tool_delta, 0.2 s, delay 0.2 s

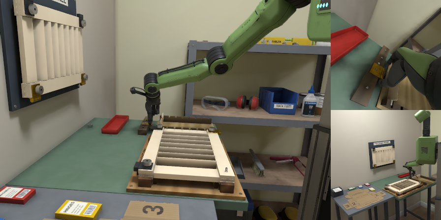R -57 328 1160, 1 100 3, 6 -3 100, 29, tips 15 16 125, 15 77 126, 6 44 74, -10 40 66. Base. Camera 364, 1 23 97, 100 -4 0

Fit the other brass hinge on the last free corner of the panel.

R499505511501500494501t500499500i500500500m500500501r500500500 B500500500
